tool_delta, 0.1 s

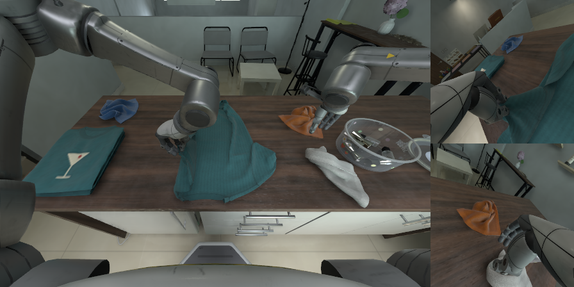R 396 384 422, 0 100 0, 79 1 62, 40, tips 14 23 134, 25 78 135, 6 79 135, -11 79 131. L -125 380 313, 0 100 0, 93 0 -36, 0, tips 17 -41 134, 26 -54 136, 6 -54 135, -11 -51 131. Base. Head 0 49. Camera 1376, 0 75 66, 100 0 0

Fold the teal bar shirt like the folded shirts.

R500500500500500500501t500500500m500500500r500500500 L490470492500500500500t505459478i492524487m499513493r500500500 B500500500 E500500
